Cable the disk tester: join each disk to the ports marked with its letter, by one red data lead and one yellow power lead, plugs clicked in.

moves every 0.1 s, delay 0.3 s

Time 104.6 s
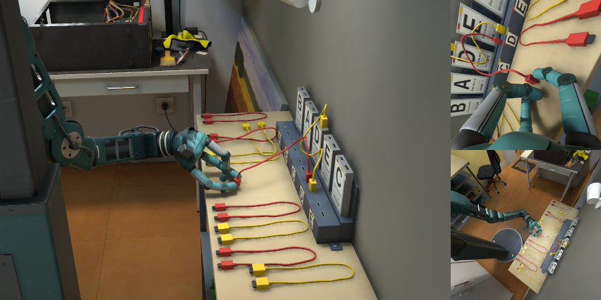C528 R504659522586545475456589513029t500522625i520511652m480511652e416618489

R498497501
R494493502
R490486502
R488480503
R489475503
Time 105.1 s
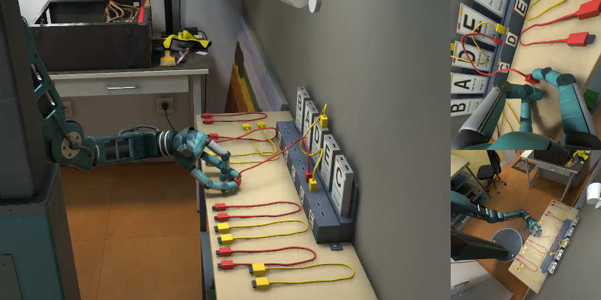C528 R503659522586545475456589513028t500522625i519511652m481511652e416618489

R492474502
R496482501
R499493500500500500500
hold
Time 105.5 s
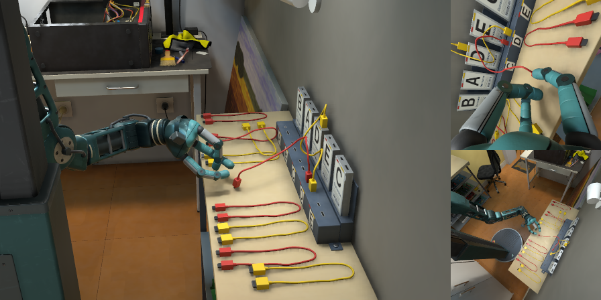C528 R499651524585546475456589513028t500522624i519511652m481511652e413620485

hold
R500497500502504502500
R500493501503508504500
R500490507504511506500
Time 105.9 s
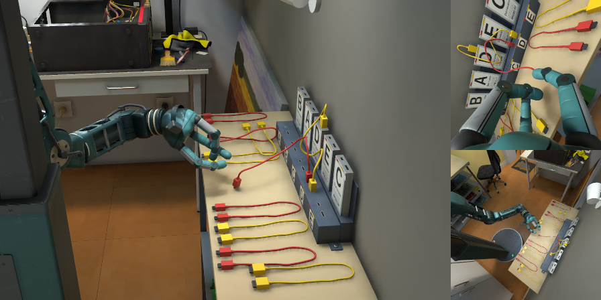C528 R498647524585546475456589513028t500522625i519511652m481511652e411620483

R499492511505514508500
R497504514506515509500m500500501
R498517513506516509500
R502524506505516508500
